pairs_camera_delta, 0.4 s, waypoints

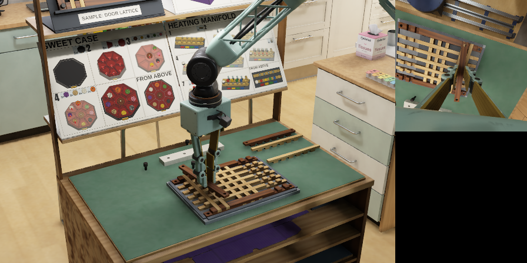R 26 130 1635, 2 89 46, -79 30 -54, 19. Base. Camera 950, 0 -89 -45

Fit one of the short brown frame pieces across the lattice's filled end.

position x=-35 y=+24 z=-16 rotation rx=-0.4 ry=+6.9 rz=+4.6 grip=-19 | base forward=+0 left=+0 turn_left=+0.0
